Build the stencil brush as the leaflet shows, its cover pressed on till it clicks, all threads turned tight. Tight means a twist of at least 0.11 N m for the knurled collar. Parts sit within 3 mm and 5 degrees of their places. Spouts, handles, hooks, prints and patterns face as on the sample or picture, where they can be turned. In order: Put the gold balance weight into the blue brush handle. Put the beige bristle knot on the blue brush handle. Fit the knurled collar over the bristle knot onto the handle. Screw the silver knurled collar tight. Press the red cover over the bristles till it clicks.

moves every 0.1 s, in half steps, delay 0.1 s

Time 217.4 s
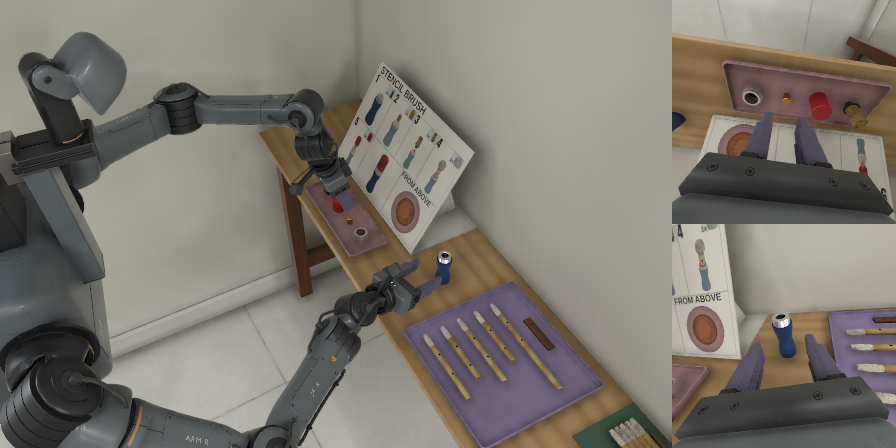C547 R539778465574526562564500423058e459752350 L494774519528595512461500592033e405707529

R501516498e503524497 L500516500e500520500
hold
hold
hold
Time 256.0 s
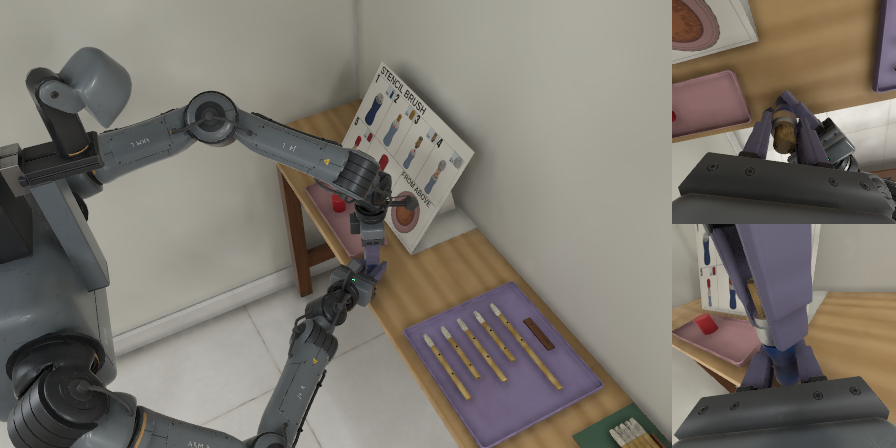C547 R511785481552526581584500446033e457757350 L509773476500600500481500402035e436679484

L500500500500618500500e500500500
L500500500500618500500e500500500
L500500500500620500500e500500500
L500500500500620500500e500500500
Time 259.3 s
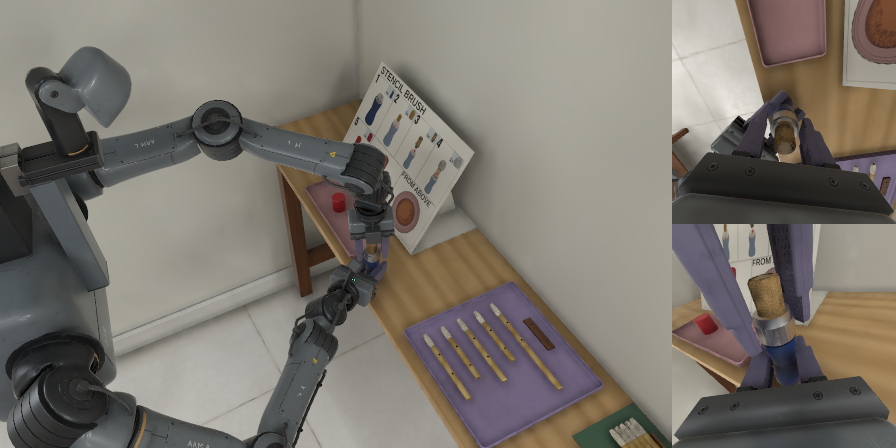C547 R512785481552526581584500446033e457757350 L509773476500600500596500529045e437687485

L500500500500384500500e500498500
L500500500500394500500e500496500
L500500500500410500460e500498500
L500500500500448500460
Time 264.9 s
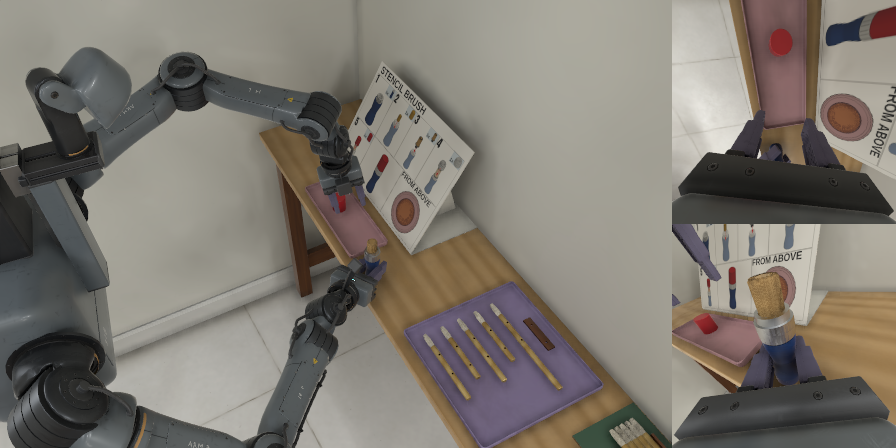C547 R511785481552526581584500446031e457757350 L496767513518598510590480538052e414683522

L475528571483394480500e449534549
L476528570482392479500e453532541
L477526565480392477500e454534537
L481526552477394477500e461534530
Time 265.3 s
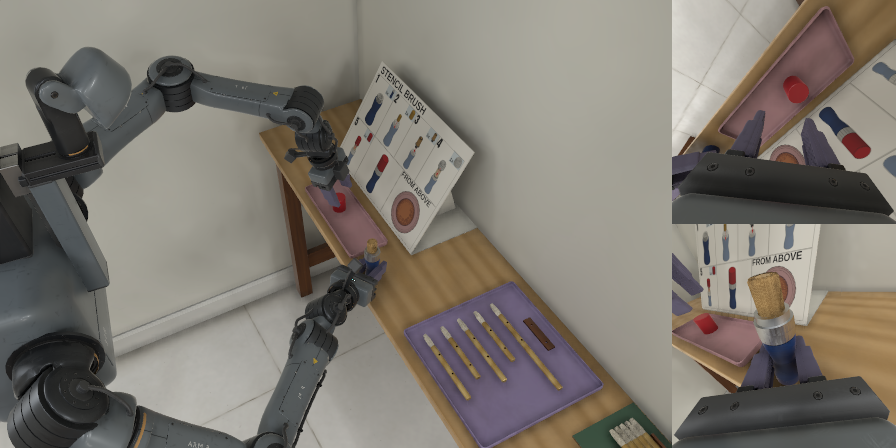C547 R512785481552526581584500446031e457757350 L490773528524596514530479593052e403691532

L487526539474396478500e467534522
L494524522476406482500e481530510
L498520509478420486500e493520505
L499512502485450492500e500514500
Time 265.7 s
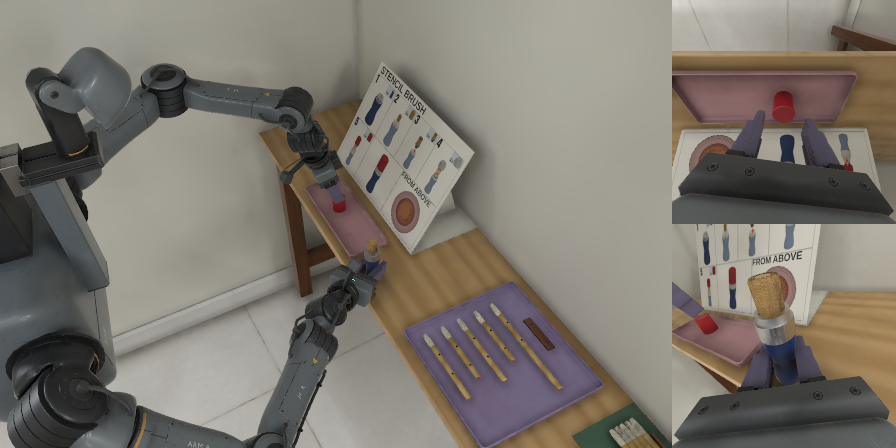C547 R511785481552526581584500446031e457757350 L488778534527595515459497591052e399697535

L500504500494480498500e500504500
hold
hold
hold
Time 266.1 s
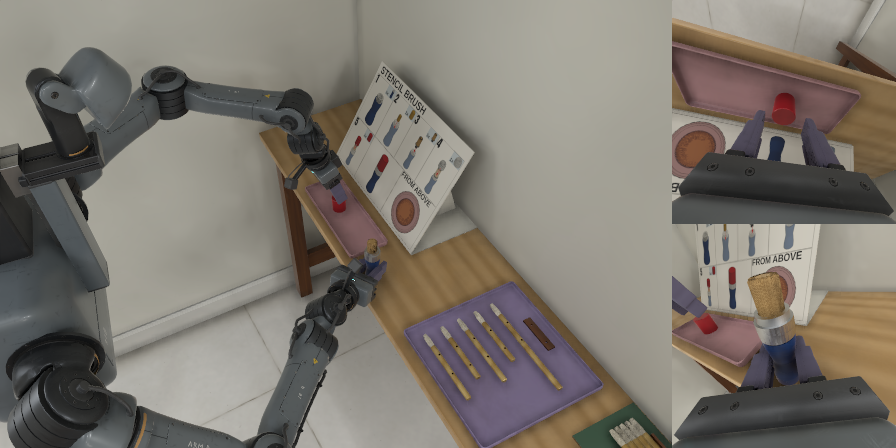C547 R511785481552526581584500446031e457757350 L488778534527595515451500587052e399697535

L500512500500502500497
L502524501500502500495
L504534501
L504538501
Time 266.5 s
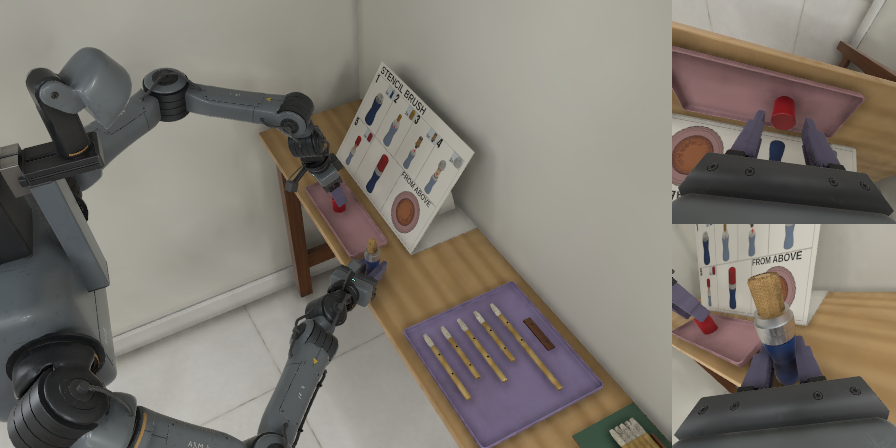C547 R512785481552526581584500446031e457757350 L489783534527595515452500588052e400700534

L503534500
L503522500
L502510501
hold
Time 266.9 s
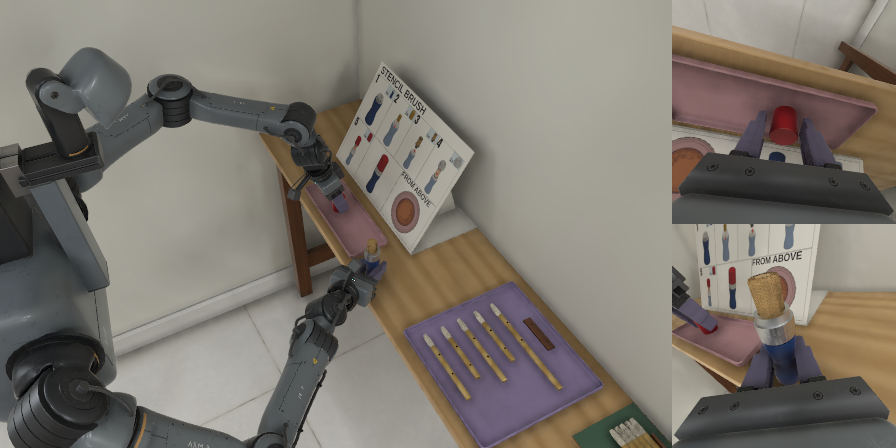C547 R511785481552526581584500446031e457757350 L489788534527595515452500588047e400702533

hold
L500500500500500500460
L500500500500500500460
L500500500500500500460
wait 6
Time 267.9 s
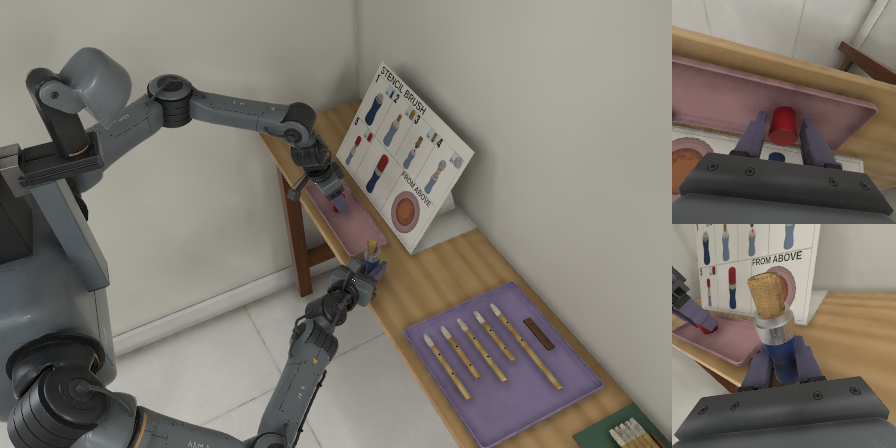C547 R511785481552526581584500446031e457757350 L489788534527595515452500588035e400702534

L500500500500500500464
hold
hold
L501482498
L502462494
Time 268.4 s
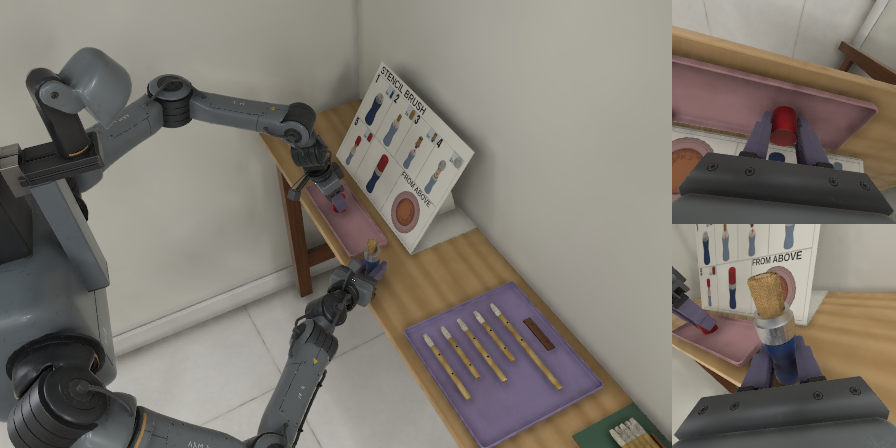C547 R511785481552526581584500446031e457757350 L489787534527595515452500588035e400702534

L508442478500504500500
L515434455500510500500
L524438430500514500500
L530446412499518502500e539470473
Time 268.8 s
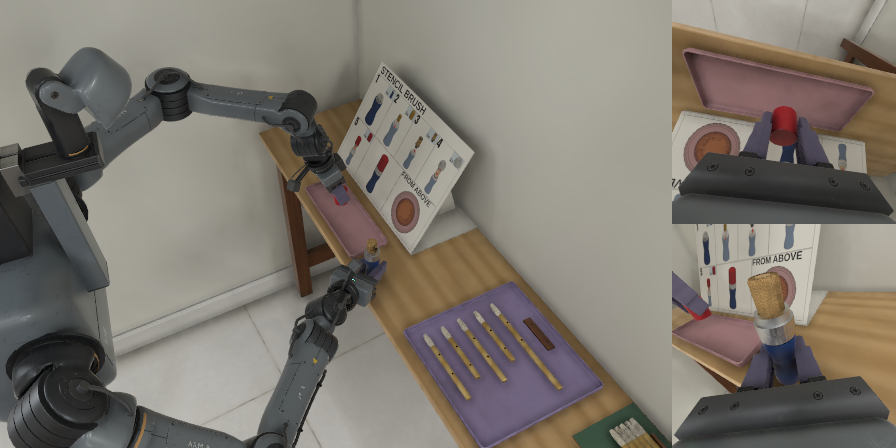C547 R511785481552526581584500446031e457757350 L492774525529595513458500591035e403696532

L532450403500518503500e546468466
L533450404500518500500e546464463
L532450406500520500500e543458460
L532448406500520500500e542448455
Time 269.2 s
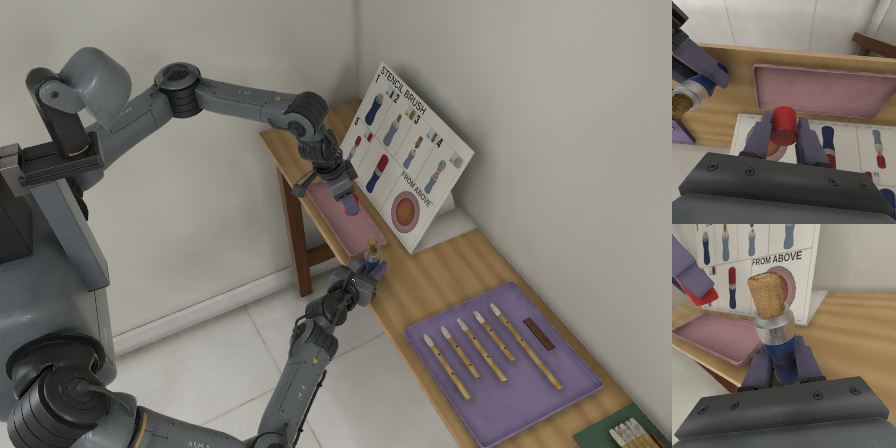C547 R512785481552526581584500446031e457757350 L500762504529595509471500596035e412688524

L532450406500520500500e542446449
L532450406500518500500e537444445
L530454414500516500500e535456445
L525464426500516500500e527462451
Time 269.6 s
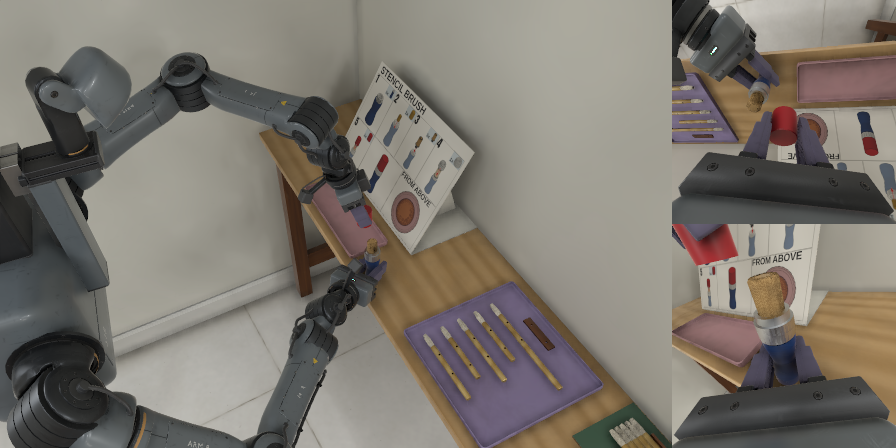C547 R512785481552526581584500446031e457757350 L507752484530595505485500599035e421677513

L515496449498512499500e518476468
L510528474e512500484
L502548491
L498552499
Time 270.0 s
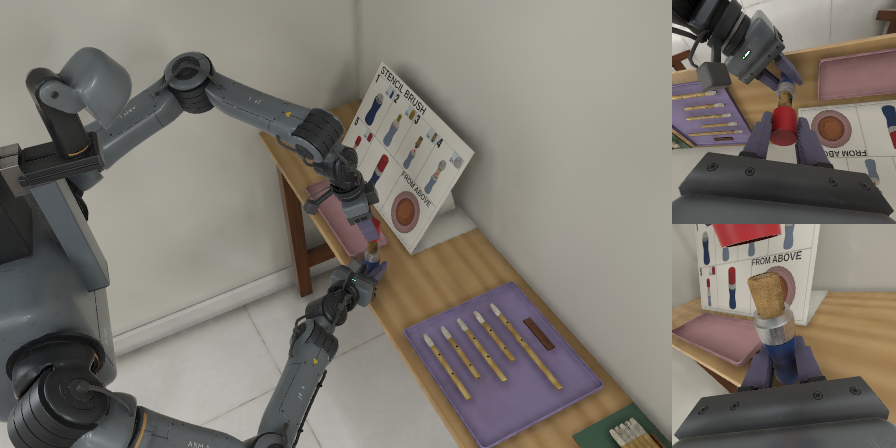C547 R512785481552526581584500446031e457757350 L509756476531595503490500599035e424676508

L499546502
L500534500
L502518501
hold
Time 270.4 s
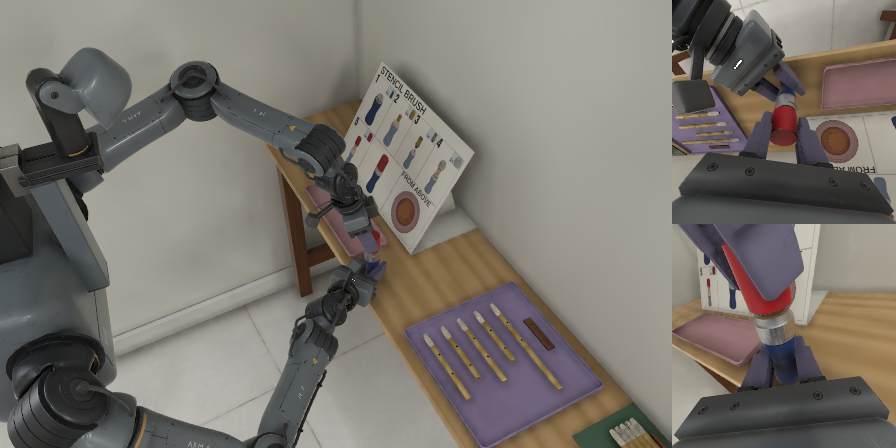C547 R511785481552526581584500446031e457757350 L509763476531595503490500599035e425680509

hold
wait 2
L500502500
L499504502
L499506502
